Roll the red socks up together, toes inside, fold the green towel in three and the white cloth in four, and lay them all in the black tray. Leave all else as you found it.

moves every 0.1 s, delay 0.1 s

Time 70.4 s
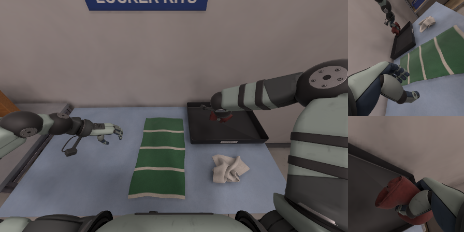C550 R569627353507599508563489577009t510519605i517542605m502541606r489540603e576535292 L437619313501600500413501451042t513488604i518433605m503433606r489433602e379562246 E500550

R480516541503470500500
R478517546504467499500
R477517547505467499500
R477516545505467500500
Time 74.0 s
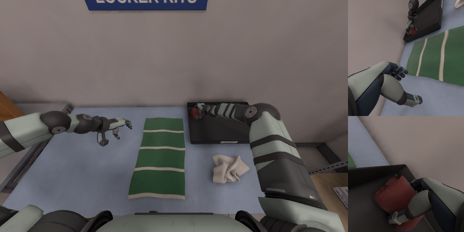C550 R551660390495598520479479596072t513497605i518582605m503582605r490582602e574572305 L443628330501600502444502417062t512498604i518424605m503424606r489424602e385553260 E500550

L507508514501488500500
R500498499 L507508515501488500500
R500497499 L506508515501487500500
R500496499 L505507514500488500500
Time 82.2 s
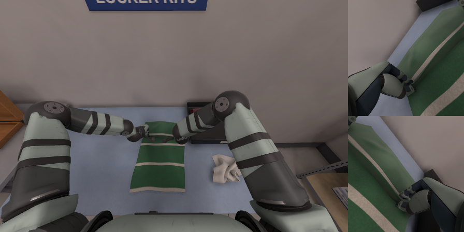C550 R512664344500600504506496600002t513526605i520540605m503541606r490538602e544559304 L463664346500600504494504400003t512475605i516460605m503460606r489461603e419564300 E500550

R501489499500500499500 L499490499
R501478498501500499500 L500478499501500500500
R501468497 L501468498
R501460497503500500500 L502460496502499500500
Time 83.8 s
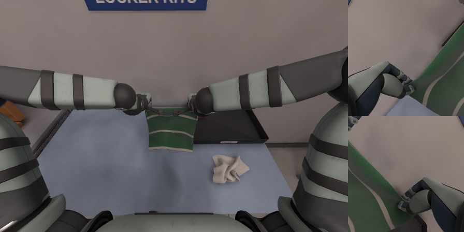C550 R529598348501597525502475597002t512526605i514541605m503541606r490538602e573517275 L480598349500597525498525403002t512474605i516460605m503460606r489461603e430523282 E500550

R533457512505499500500 L534457511505499500500
R533457512504499500500 L534458511505499500500e530491498
R532461511504500500500 L532461510504500500500
R524469508504500499500t502517495 L524469508504500500500
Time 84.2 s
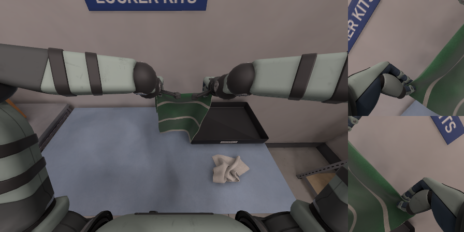C550 R543580353500595531501469595002t512526605i514541605m503541606r490538602e586516265 L494581354500595531499531405002t512474605i516460605m503460606r489461603e443518281 E500550

R516478505 L516478505
R507488502501500500500 L506489502
L500496500501500500500
hold
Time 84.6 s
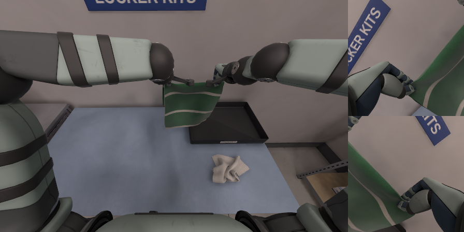C550 R550573355501594534501466594002t512527605i514541605m503541606r490538602e589516263 L500573356500594533499533406002t512474605i516460605m503460606r489461603e447517280 E500550

hold
hold
hold
R498499498 L499499498
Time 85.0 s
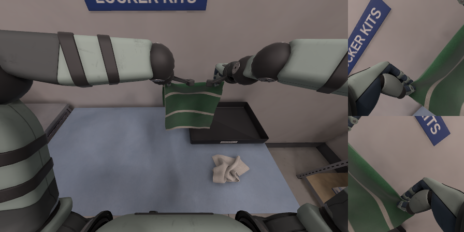C550 R550573355501594534501466594002t512527605i514541605m503541606r490538602e589516262 L500573356500594534499534406002t512474605i516460605m503460606r489461603e447517279 E500550

L498499498
hold
hold
L499500498
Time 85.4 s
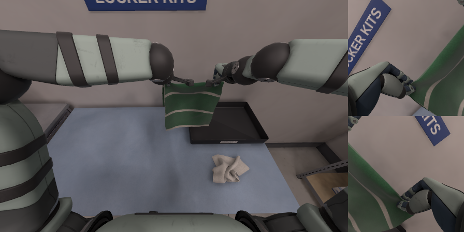C550 R549573355501594534501466594002t512527605i514541605m503541606r490538602e589516263 L500573356500594534499534406002t512474605i516460605m503460606r489461603e447517279 E500550

hold
B500497500
L499499499 B498491500
B496481500
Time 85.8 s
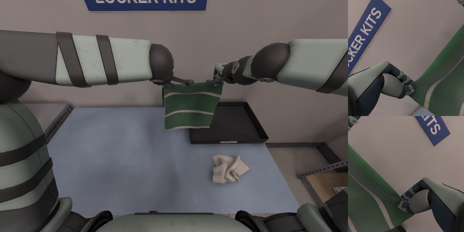C550 R549573355501594534501466594002t512527605i514541605m503541606r490538602e590516262 L500573356500594534499534406002t512474605i516460605m503460606r489461603e448517279 E500550

B493471500
B491460500
B490453500
B488446500
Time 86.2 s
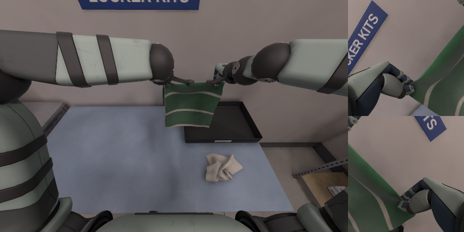C550 R550573355501594534501466594002t512527605i514541605m503541606r490538602e593516261 L501573355500594534499534406002t512474605i516460605m503460606r489461603e451517278 E500550

R500500500 B487442501
B486439501
B487439500
B487439500
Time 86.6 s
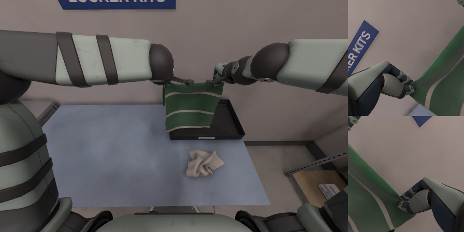C550 R549573355501594534501466594002t512527605i514541605m503541606r490538602e592516262 L500573356500594534499534406002t512474605i516460605m503460606r489461603e450517278 E500550

B487443501
B488448501
B490455500
B492464500
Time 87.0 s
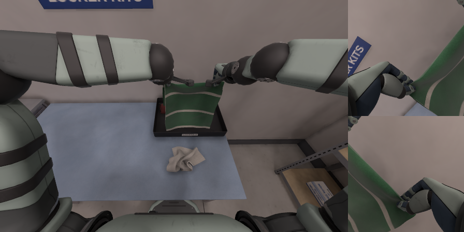C550 R549573355500594534501466594002t512527605i514541605m503541606r490538602e590516262 L500573356500594534499534406002t512474605i516460605m503460606r489461603e448517279 E500550

B494475500
B497485500
hold
hold
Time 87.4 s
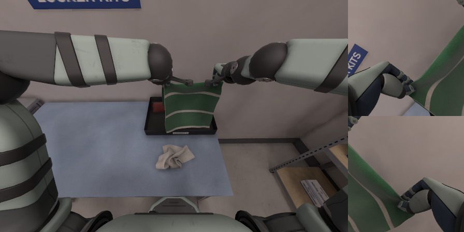C550 R548573355500594534501466594002t512527605i514541605m503541606r490538602e587516263 L499573356500594534499534406002t512474605i516460605m503460606r489461603e445517280 E500550

hold
hold
L503499497500500500500
hold
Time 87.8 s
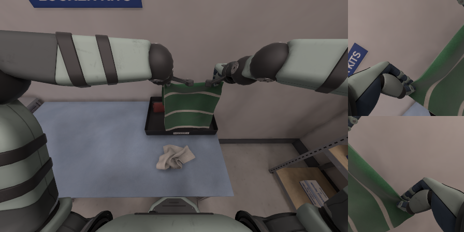C550 R549573355501594534501466594002t512527605i514541605m503541606r490538602e589516262 L500573356500594534499534406002t512474605i516460605m503460606r489461603e448517279 E500550

hold
L498499499
hold
L498499499
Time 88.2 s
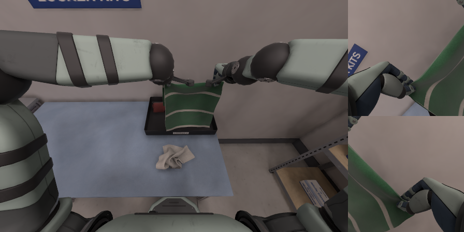C550 R549573355501594534501466594002t512527605i514541605m503541606r490538602e589516263 L500573356500594534499534406002t512474605i516460605m503460606r489461603e447517279 E500550

hold
hold
hold
hold
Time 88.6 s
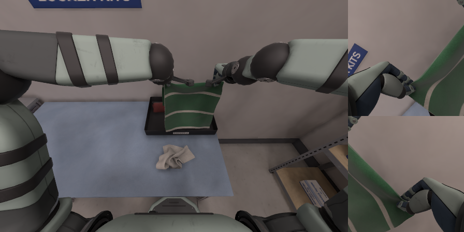C550 R549573355501594534501466594002t512527605i514541605m503541606r490538602e589516263 L500573356500594534499534406002t512474605i516460605m503460606r489461603e447517279 E500550

hold
hold
hold
R505505498 L505505498
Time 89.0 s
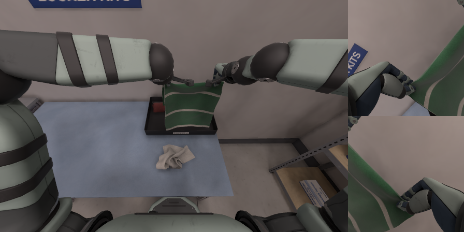C550 R549573355501594534501466594002t512527605i514541605m503541606r490538602e589516263 L500573356500594534499534406002t512474605i516460605m503460606r489461603e447517279 E500550

R512512498 L512512498
R520520497 L520520498
R524525498 L524524499
R522526504501500500500 L522525505501500500500
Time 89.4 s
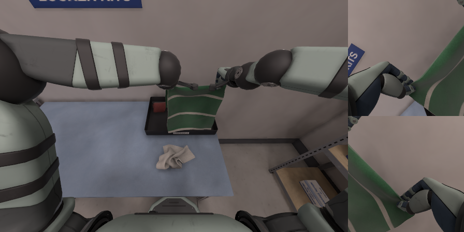C550 R555579355501594534501466594002t512527605i514541605m503541606r490538602e595520263 L506579355500594534499534406002t512474605i516460605m503460606r489461603e455520283 E500550

R516525512 L516525513502500500500
R507523524502500500500 L507523524502500500500
R501521533502501500500 L500521532502500499500
R498521537503500500500 L497521536503500499500
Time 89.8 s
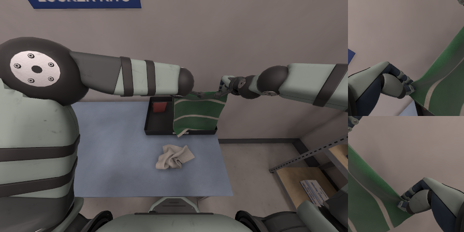C550 R561590362501593535501465593002t512527605i514541605m503541606r490538602e595526271 L512590363500594535499535406002t512474605i516460605m503460606r489461603e461527289 E500550

R498520536503500500500 L498521536503501500500
R499521534503500500500 L500521534503501500500
R500522532503500500500 L500521532503500500500
R499523529504500500500 L499523529504500500500
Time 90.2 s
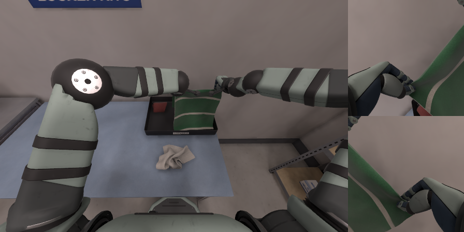C550 R561599378501592538501462592002t512527605i514542605m503541606r490538602e591533282 L513599378501592538499538408002t512474605i516460605m503460606r489461603e466538295 E500550

R499525526504500500500 L498524526504500500500
R499526524504500500500 L498525524504500500500
R499525524504500500500 L499525524504500500500
R499525523504500501500e491531521 L499525524504501500500
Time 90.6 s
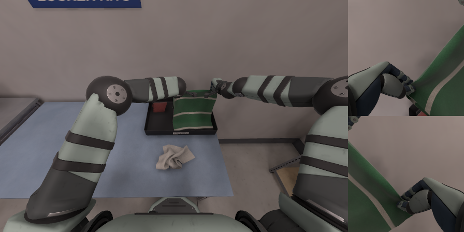C550 R562610389501590543501457590002t512527605i514542605m503541606r490538602e587543292 L512610390500590543499543410002t512474605i516460605m503460606r489461603e470550300 E500550

R499526523504500501500 L499525523504501500500
R499526524504500500500 L499526523505500500500
R498525523504500500500 L500525522505500500500
R499520518503500500500 L499519518
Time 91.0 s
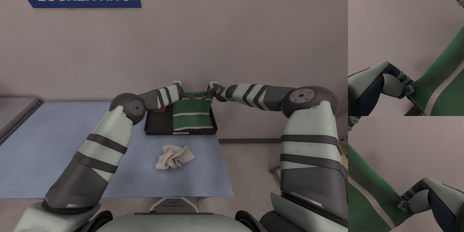C551 R562622400501588548501452588002t512527605i514542605m503541606r490538602e582555299 L513622401500588548499548412002t512474605i516460605m503460606r489461603e475567303 E500550

R499514512503500500500 L499513512502500499500
R499505505 L499505504502500499500
hold
hold
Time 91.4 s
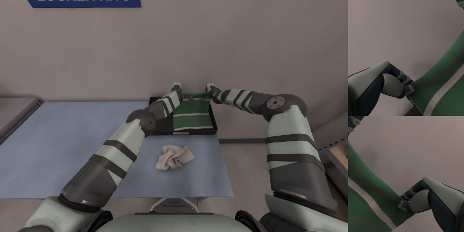C551 R562627405500587550501450587002t512527605i514542605m503541606r490538602e580561301 L513627406501587550499550413002t512474605i516460605m503460606r489461603e479576302 E500550

hold
R499499499
hold
R499499499 L497499497
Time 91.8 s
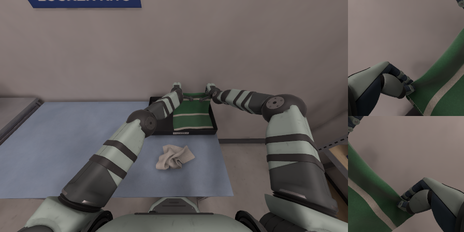C550 R562627405501586550501450586002t512527605i514542605m503541606r490538602e580561301 L513627406501587550499550413002t512474605i516460605m503460606r489461603e479576302 E500550

R498499499 L496499496
hold
hold
L498499497
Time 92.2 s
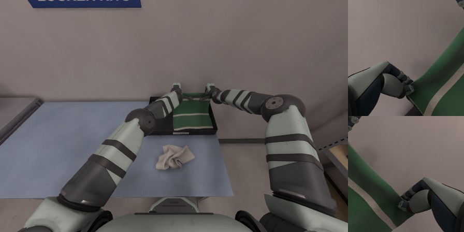C550 R561627406500586550501450586002t512527605i514542605m503541606r490538602e579561301 L512627406501587550499550413002t512474605i516460605m503460606r489461603e478575302 E500550

hold
hold
hold
hold
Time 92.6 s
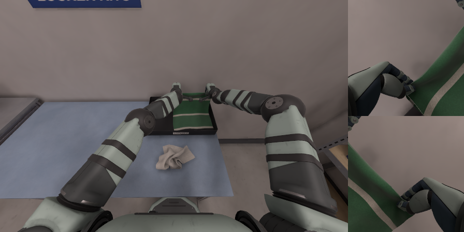C551 R561627406500586550501450586002t512527605i514542605m503541606r490538602e579561301 L512627406501587550499550413002t512474605i516460605m503460606r489461603e478575302 E500550

hold
hold
hold
hold
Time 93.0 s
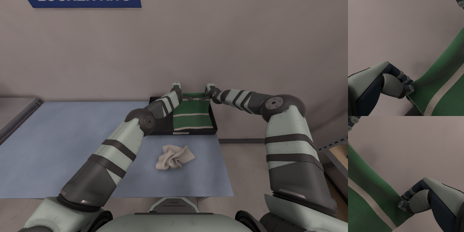C551 R561627406500586550501450586002t512527605i514542605m503541606r490538602e579561301 L512627406501587550499550413002t512474605i516460605m503460606r489461603e478575302 E500550

hold
hold
hold
hold
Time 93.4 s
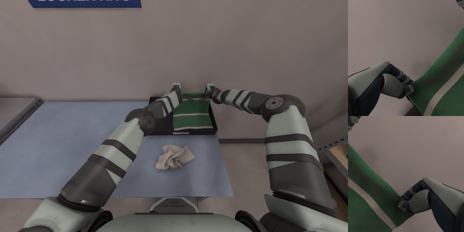C551 R561627406500586550501450586002t512527605i514542605m503541606r490538602e579561301 L512627406501587550499550413002t512474605i516460605m503460606r489461603e478575302 E500550

hold
hold
hold
hold
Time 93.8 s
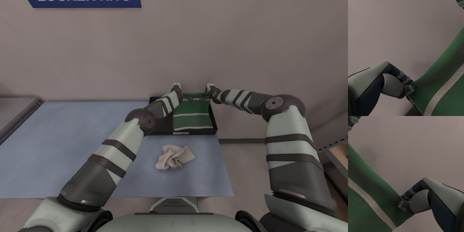C551 R561627406500586550501450586002t512527605i514542605m503541606r490538602e579561301 L512627406501587550499550413002t512474605i516460605m503460606r489461603e478575302 E500550

hold
hold
R499501490 L498502488
R499505481499500499500 L498506479499500500500
